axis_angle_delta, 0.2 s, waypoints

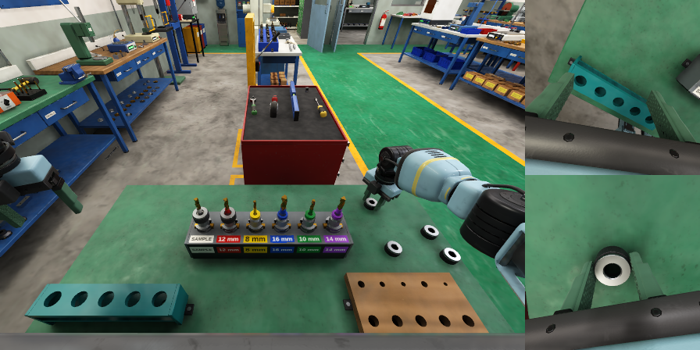R 585 -401 20, 1 -1 -100, -90 -43 -1, 42. L 352 439 260, 1 1 -100, 35 -94 0, 90. Base. Head 0 42. Camera 93 0 599, 74 0 -67, 0 -100 0

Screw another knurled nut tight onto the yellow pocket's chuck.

right position: -0.6 2.8 4.2; rotation: 0.03 0.01 1.00 6.8; gripper: 3.3
left position: 0.0 -0.1 0.0; rotation: -0.09 -0.06 0.99 0.8
base: 0.0 0.0 0.0
